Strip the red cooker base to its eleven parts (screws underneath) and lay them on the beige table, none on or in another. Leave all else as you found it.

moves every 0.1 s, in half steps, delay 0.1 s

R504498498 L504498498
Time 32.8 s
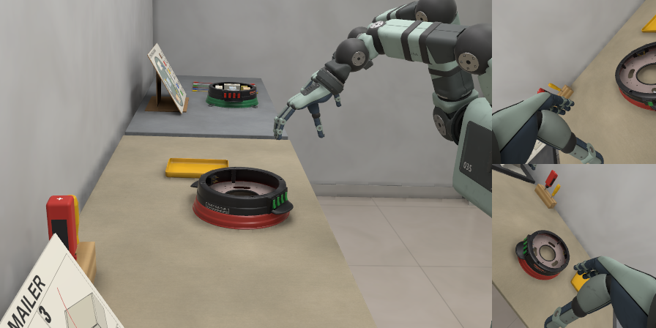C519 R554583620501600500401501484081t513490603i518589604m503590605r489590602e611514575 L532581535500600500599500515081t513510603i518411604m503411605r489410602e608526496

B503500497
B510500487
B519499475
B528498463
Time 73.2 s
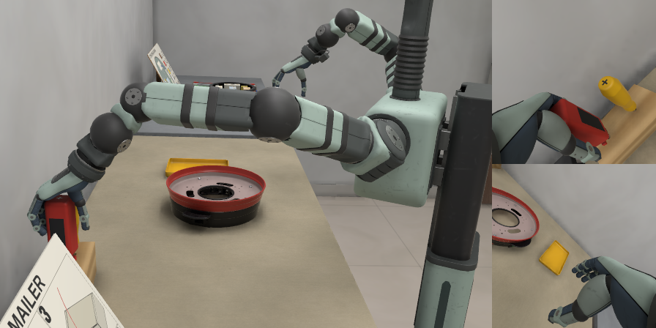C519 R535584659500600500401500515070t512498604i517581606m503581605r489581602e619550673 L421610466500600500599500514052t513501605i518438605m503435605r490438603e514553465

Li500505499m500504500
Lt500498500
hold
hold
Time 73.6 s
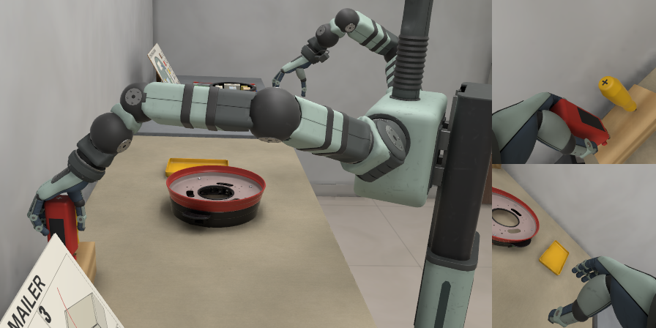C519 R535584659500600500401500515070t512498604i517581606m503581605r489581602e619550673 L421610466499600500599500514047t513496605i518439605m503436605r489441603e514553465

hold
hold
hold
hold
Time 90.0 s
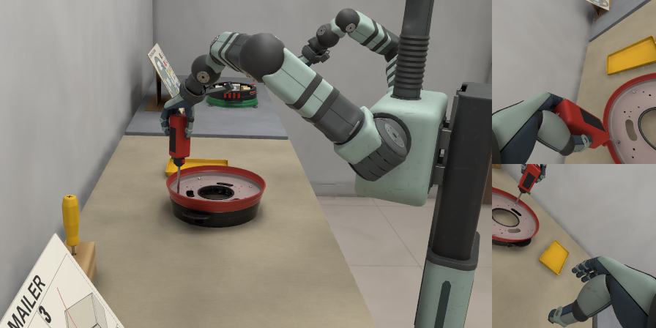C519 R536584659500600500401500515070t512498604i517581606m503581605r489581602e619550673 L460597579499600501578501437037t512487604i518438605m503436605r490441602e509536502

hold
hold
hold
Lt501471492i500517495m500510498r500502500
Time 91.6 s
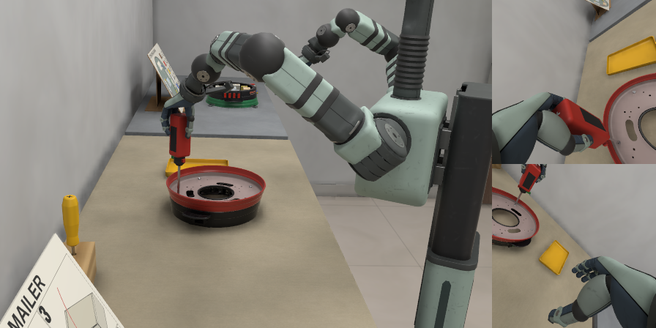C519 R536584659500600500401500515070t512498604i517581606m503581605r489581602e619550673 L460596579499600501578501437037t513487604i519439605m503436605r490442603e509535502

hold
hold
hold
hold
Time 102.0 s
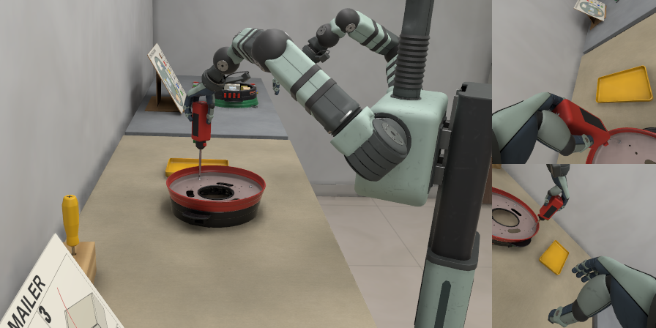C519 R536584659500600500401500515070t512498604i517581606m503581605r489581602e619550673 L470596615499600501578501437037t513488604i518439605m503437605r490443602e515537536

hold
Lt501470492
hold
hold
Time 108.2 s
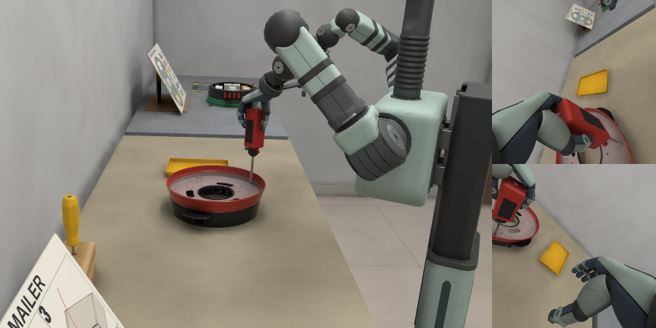C519 R536584659500600500401500515070t512498604i517581606m503581605r489581602e619550673 L508596605500600501578501437037t513487604i517439605m503437605r489444602e521526527

hold
hold
hold
hold
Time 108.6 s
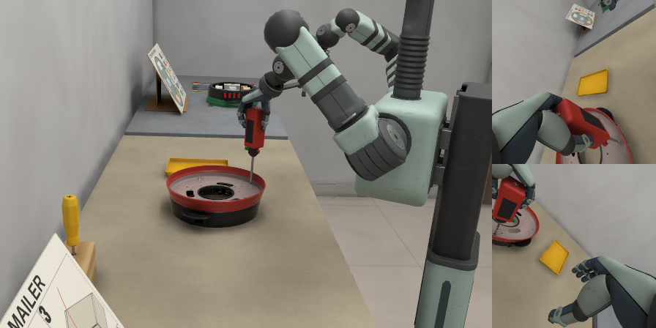C519 R536584659500600500401500515070t512498604i517581606m503581605r489581602e619550673 L508596605500600501578501437037t513487604i517439605m503437605r489444602e521526527

hold
hold
L499494494
L499474489
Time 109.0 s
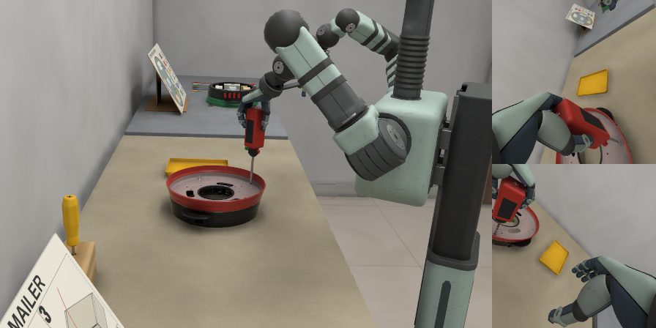C519 R536584659500600500401500515070t512498604i517581606m503581605r489581602e619550673 L508596605500600501578501437037t513487604i517439605m503437605r489444602e521526527

L495462471
L491462444
L485476421
L481490409e481508418
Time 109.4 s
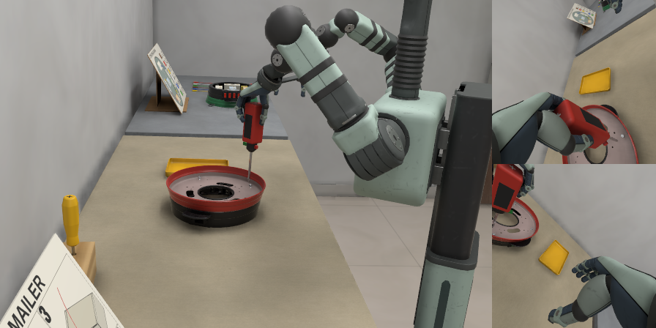C519 R535584660500600500401500515070t512498604i517581606m503581605r489581602e619550673 L507590599500600500578500437037t513487604i517439605m503437605r489444602e521523519

L478496407
L479498410
L483498417
L486498429
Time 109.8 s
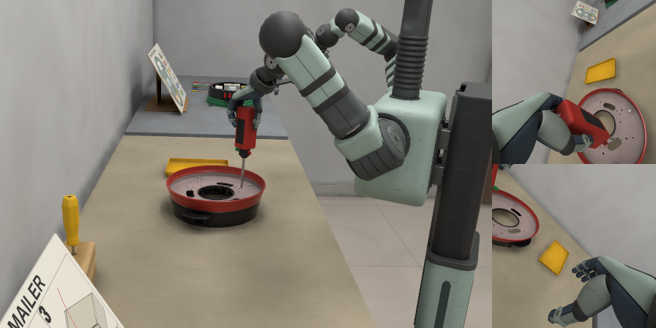C519 R535584659500600500401500515070t512498604i517581606m503581605r489581602e619550673 L502589579500600501578500437037t513487604i517439605m503437605r489444602e518526499

L491498449
L494496469
L498498486
hold
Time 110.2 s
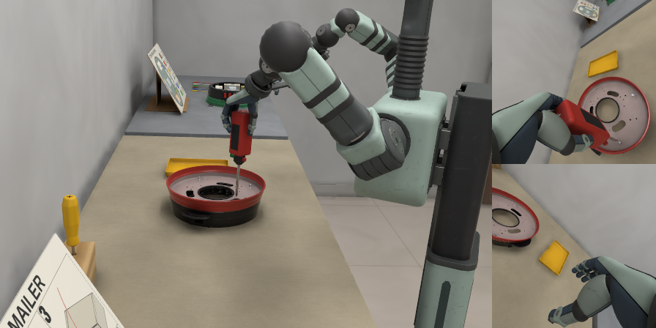C519 R535584659500600500401500515070t512498604i517581606m503581605r489581602e619550673 L499589568500600501578500437037t513487604i517439605m503437605r489444602e519529487

hold
hold
hold
L499508498
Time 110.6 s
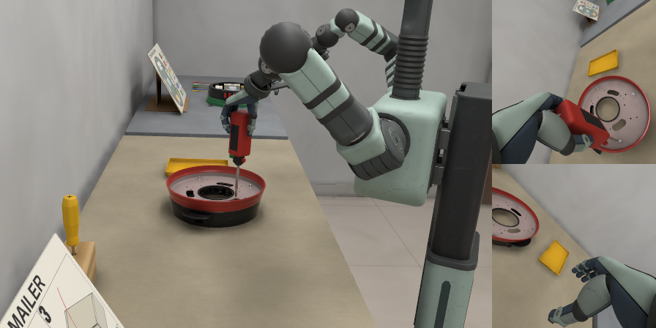C519 R535584659500600500401500515070t512498604i517581606m503581605r489581602e619550673 L499590568500600500578500437037t513487604i517439605m503437605r489444602e519529487

L497518499
L496518500
L497514499
L499516498
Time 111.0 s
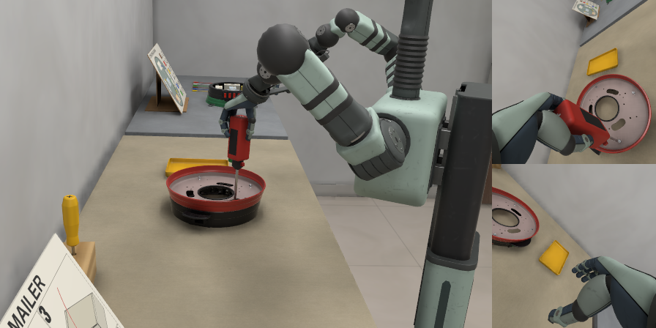C519 R535584659500600500401500515070t512498604i517581606m503581605r489581602e619550673 L498593568500600500578500437037t513487604i517439605m503437605r489444602e517530487

L501520497e487512506
L504522498e486514507
L504518498
L502514495
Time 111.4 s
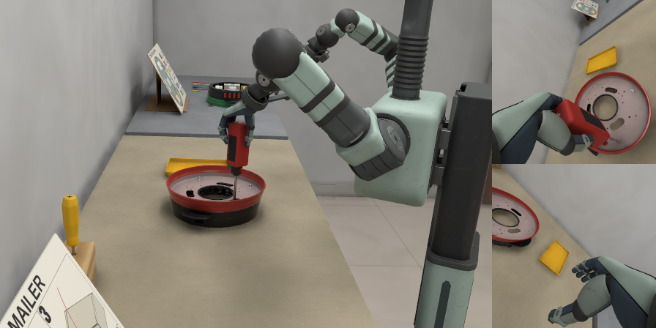C519 R535584659500600500401500515070t512498604i517581606m503581605r489581602e619550673 L498597568500600501578501437037t514487604i517439605m503437605r489444602e515532488

hold
L499514494
hold
hold
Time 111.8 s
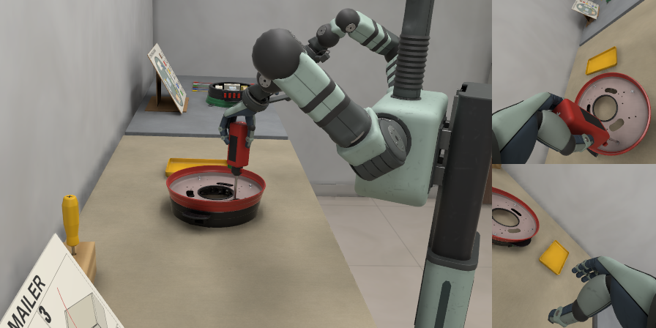C519 R536584659500600500401500515070t512498604i517581606m503581605r489581602e619550673 L498597569500600501578501437037t514487604i517439605m503437605r489444602e515532488

Lt500470492i500516496
L499512494
hold
hold
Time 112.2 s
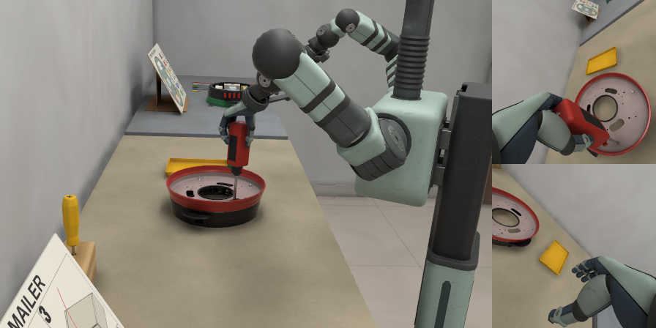C519 R536584659500600500401500515070t512498604i517581606m503581605r489581602e619550673 L498597569500600501578501437037t514487604i518439605m503437605r489444602e515532488

hold
hold
hold
hold
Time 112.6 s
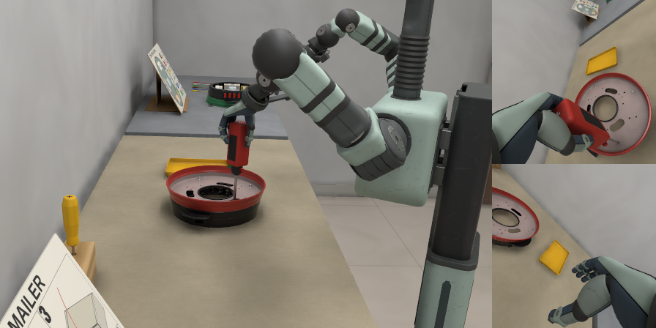C519 R536584659500600500401500515070t512498604i517581606m503581605r489581602e619550673 L498597569500600501578501437037t514487604i518439605m503437605r489444602e515532488

hold
L501514493
hold
hold
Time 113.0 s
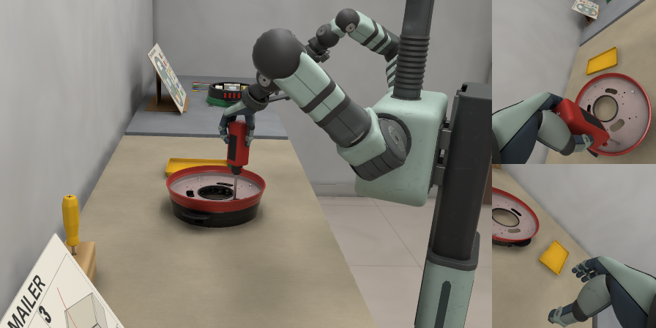C519 R536584659500600500401500515070t512498604i517581606m503581605r489581602e619550673 L498597569500600501578501437037t514487604i518439605m503437605r489444602e515532488

hold
L499514494
hold
hold
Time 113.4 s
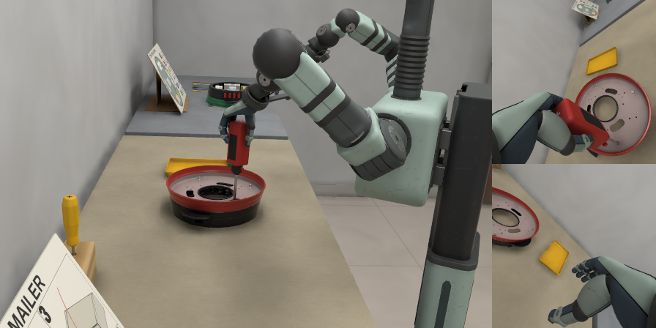C519 R536584659500600500401500515070t512498604i517581606m503581605r489581602e619550673 L498596569500600501578501437037t514487604i518439605m503437605r489444602e515532488

hold
hold
hold
L500514491
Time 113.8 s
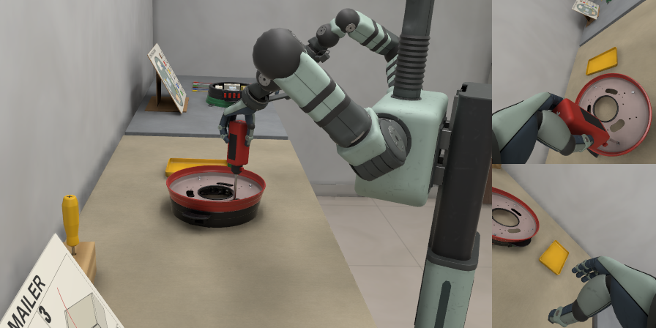C519 R536584659500600500401500515070t512498604i517581606m503581605r489581602e619550673 L498596569500600501578501437037t514487604i518439605m503437605r489444602e515532488

hold
hold
hold
hold
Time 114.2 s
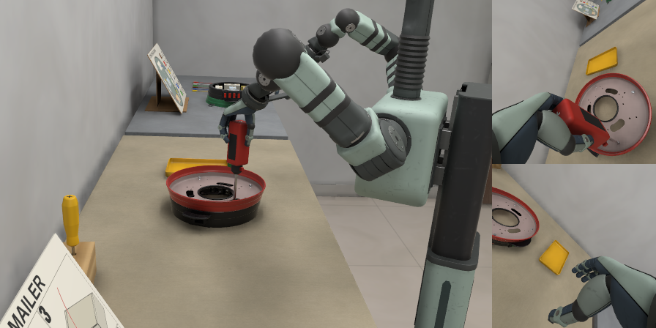C519 R536584659500600500401500515070t512498604i517581606m503581605r489581602e619550673 L498596569500600501578501437037t514487604i518439605m503437605r489444602e515532488

hold
hold
Lt499470492
hold
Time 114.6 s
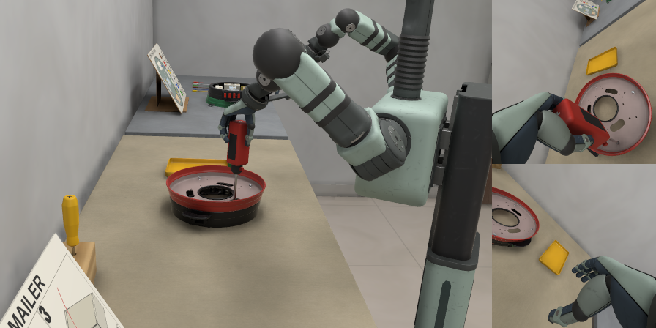C519 R536584659500600500401500515070t512498604i517581606m503581605r489581602e619550673 L498596569500600501578501437037t514487604i518439605m503437605r489444602e515532488

hold
hold
hold
hold
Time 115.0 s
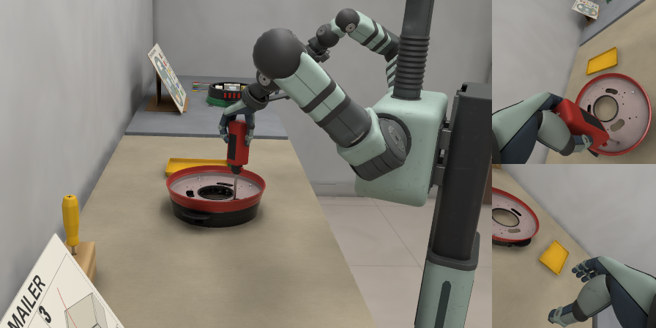C519 R536584659500600500401500515070t512498604i517581606m503581605r489581602e619550673 L498596569500600501578501437037t512487604i518439605m503437605r489444602e515532488

hold
hold
hold
hold
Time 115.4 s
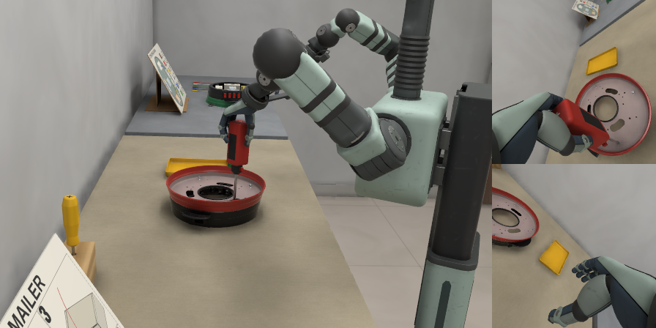C519 R536584659500600500401500515070t512498604i517581606m503581605r489581602e619550673 L498596569500600501578501437037t512487604i518439605m503437605r489444602e515532488

hold
hold
Lt502470492
hold
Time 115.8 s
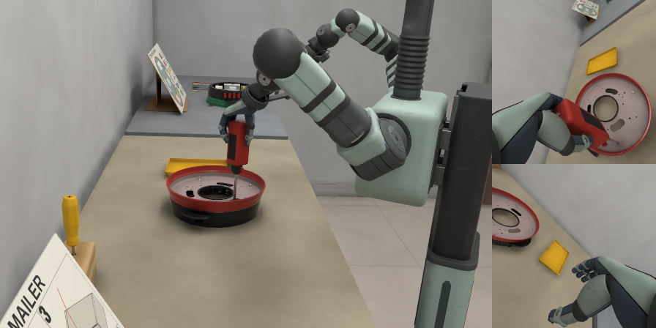C519 R536584659500600500401500515070t512498604i517581606m503581605r489581602e619550673 L498596569500600501578501437037t512487604i518439605m503437605r489444602e515532488

hold
hold
hold
hold
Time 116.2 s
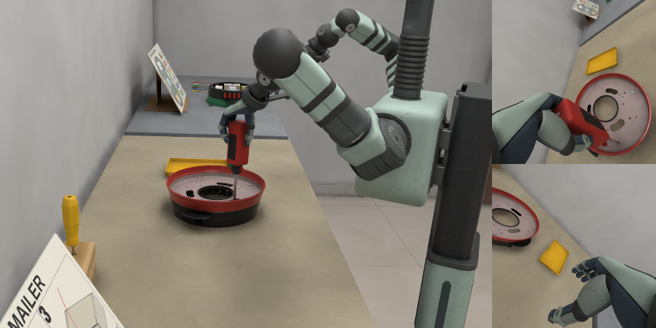C519 R536584659500600500401500515070t512498604i517581606m503581605r489581602e619550673 L498596569500600501578501437037t513487604i518439605m503437605r489444602e515532488

hold
hold
hold
hold
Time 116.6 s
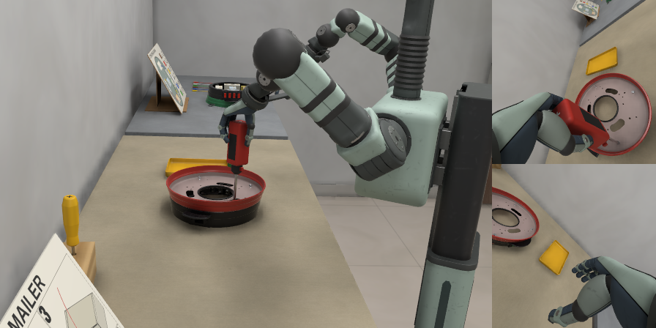C519 R536584659500600500401500515070t512498604i517581606m503581605r489581602e619550673 L498596569500600501578501437037t513487604i518439605m503437605r489444602e515532488

hold
hold
hold
hold
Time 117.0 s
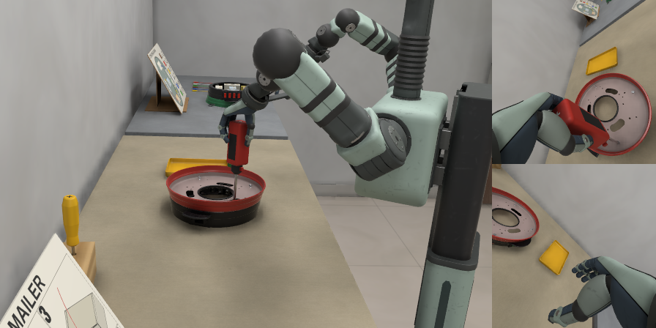C519 R536584659500600500401500515070t512498604i517581606m503581605r489581602e619550673 L498596569500600501578501437037t513487604i518439605m503437605r489444602e515532488

hold
hold
hold
hold
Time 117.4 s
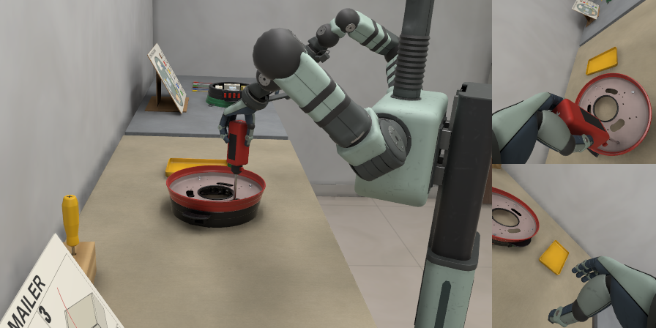C519 R536584659500600500401500515070t512498604i517581606m503581605r489581602e619550673 L498596569500600501578501437037t513487604i518439605m503437605r489444602e515532488

hold
hold
hold
hold
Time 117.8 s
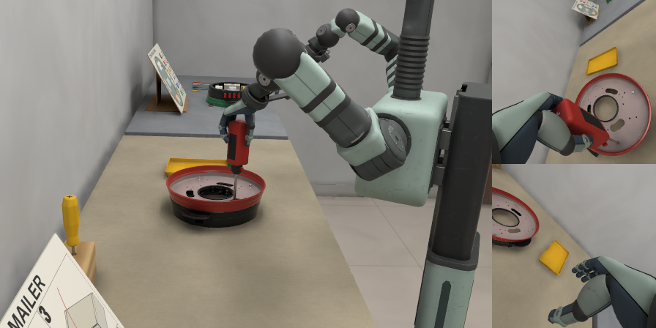C519 R536584659500600500401500515070t512498604i517581606m503581605r489581602e619550673 L498596569500600501578501437037t513487604i518439605m503437605r489444602e515532488

hold
hold
hold
hold
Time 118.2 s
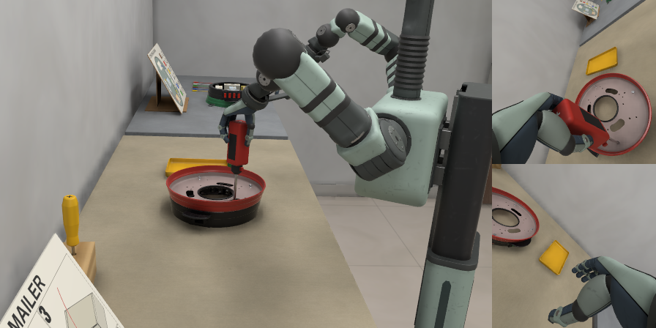C519 R536584659500600500401500515070t512498604i517581606m503581605r489581602e619550673 L498596569500600501578501437037t513487604i518439605m503437605r489444602e515532488

hold
hold
hold
hold
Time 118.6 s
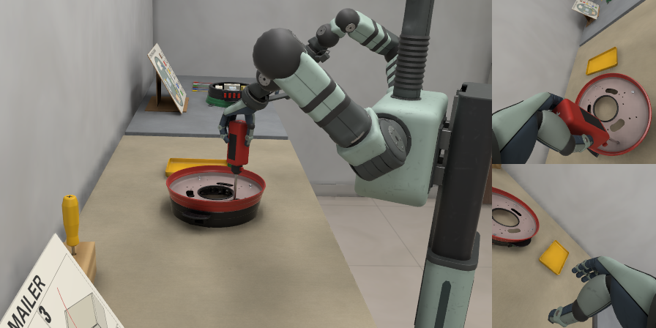C519 R536584659500600500401500515070t512498604i517581606m503581605r489581602e619550673 L498596569500600501578501437037t513487604i518439605m503437605r489444602e515532488

hold
hold
hold
L501510493
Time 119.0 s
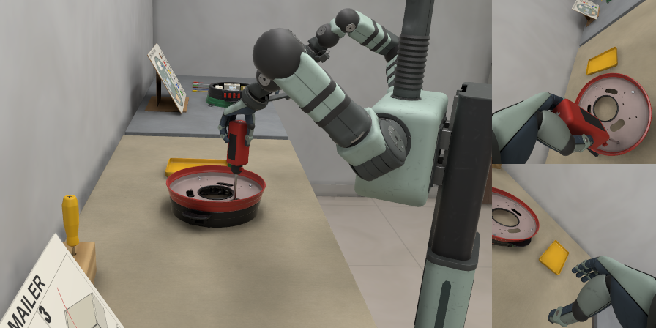C519 R536584659500600500401500515070t512498604i517581606m503581605r489581602e619550673 L498596569500600501578501437037t513487604i518439605m503437605r489444602e515532488

L501490493
L498464492
L488440479
L476432458t503470492m501510497
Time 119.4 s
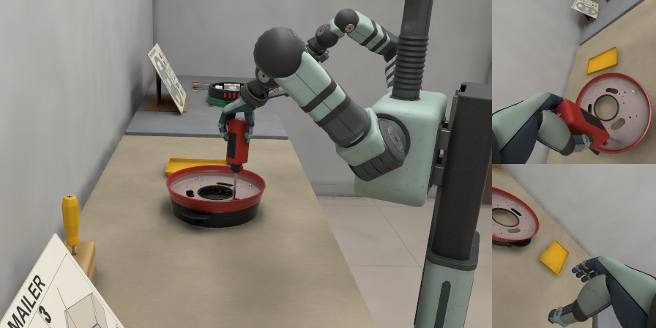C519 R535584659500600500401500515070t512498604i517581606m503581605r489581602e619550673 L497593568500600500578500437037t513487604i518439605m503437605r489444602e517531487

L461442437
L450458422
L443476417
L442486415e503542445
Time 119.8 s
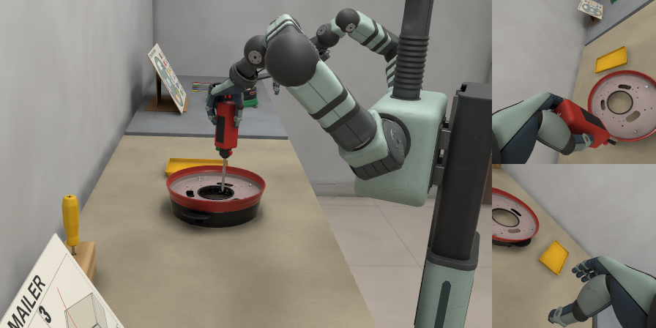C519 R536584659500600500401500515070t512498604i517581606m503581605r489581602e619550673 L487581553500600501578500437037t514487604i518438605m504437605r489444602e522535472

L444492414
L445496413
L445496413
L445496413
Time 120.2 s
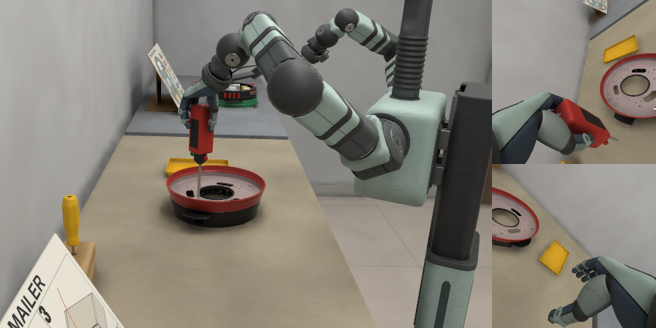C519 R535584659500600500401500515070t512498604i517581606m503581605r489581602e619550673 L476580537500600501578500437037t515487604i518438605m504437605r489444602e522542463

L445496413t500471492i499517495
L444496416
L444498416
L446498415
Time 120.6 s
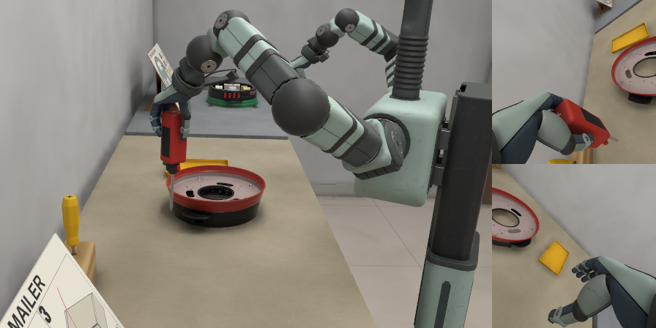C519 R535584659500600500401500515070t512498604i517581606m503581605r489581602e619550673 L463580518500600501578500437037t514487604i518439605m504437605r489444602e524548457

L446496415
L444494416
L444496416
L445496417500500500500e486468535
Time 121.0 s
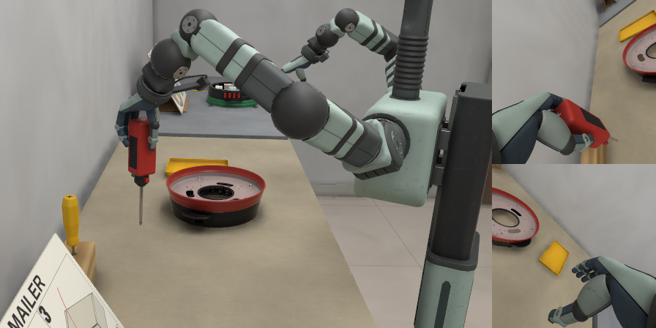C519 R535584659500600500401500515070t512498604i517581606m503581605r489581602e619550673 L450580498500600501578500437037t514487604i518439605m504437605r489444602e524549458

L444498416
L445496417501496502500
L448496427501488502500e451490570
L453494438501478502500
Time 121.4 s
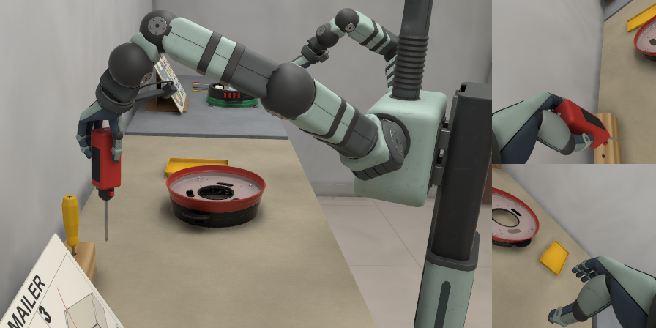C519 R535584659500600500401500515070t512498604i517581606m503581605r489581602e619550673 L437580480501600501578500438037t514487604i518439605m504437605r489444602e518543468

L469494457501470502500
L479496475500466500500
L486494485502464499500
L489494492503464501500
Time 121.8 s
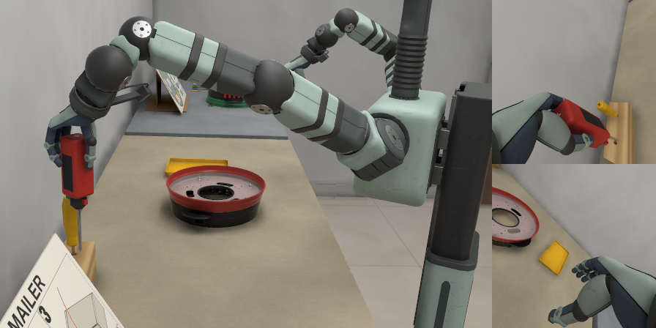C519 R535584659500600500401500515070t512498604i517581606m503581605r489581602e619550673 L428580469500600502589501455037t514487604i517439605m504437605r489444602e511544477

L490496494503464501500
L490496494503464501500
L490498494500464500500
L492498493500464500500
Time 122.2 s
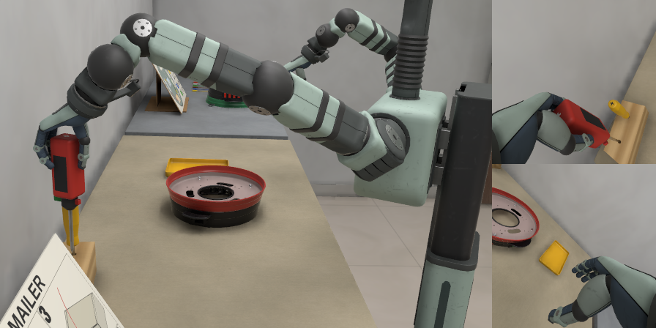C519 R535584659500600500401500515070t512498604i517581606m503581605r489581602e619550673 L425580467499600504598501481037t514487604i517439605m504437605r489444602e511544476

L491500495503464501500
L491506495503466501500
L496520495502476499500
L499528498500488500500
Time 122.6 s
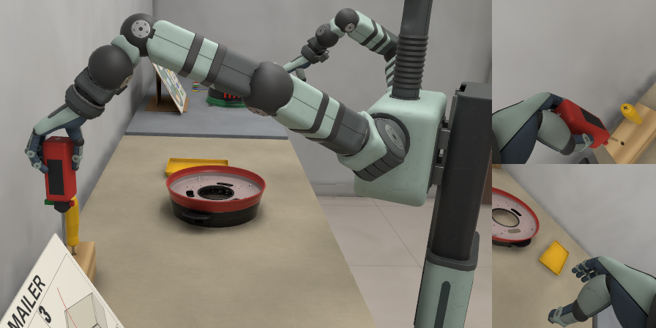C519 R535584659500600500401500515070t512498604i517581606m503581605r489581602e619550673 L422581466498600505600501509037t514487604i517439605m504437605r489444602e511545476

L502518499t499471492r501503500
hold
hold
Lm500511497r501502499
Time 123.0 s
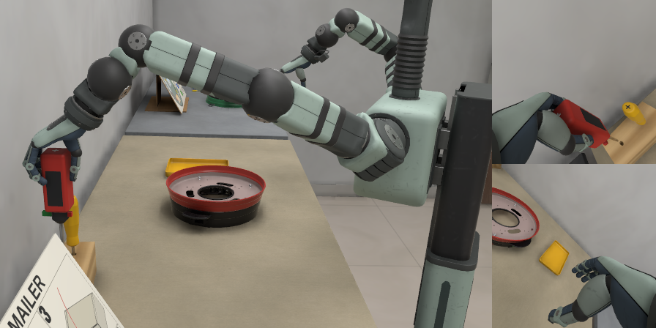C519 R535584659500600500401500515070t512498604i517581606m503581605r489581602e619550673 L421586465498600505599501514037t513487604i518439605m504437605r489444602e511547473

L505496502500498500500
hold
L504496500
L504498500
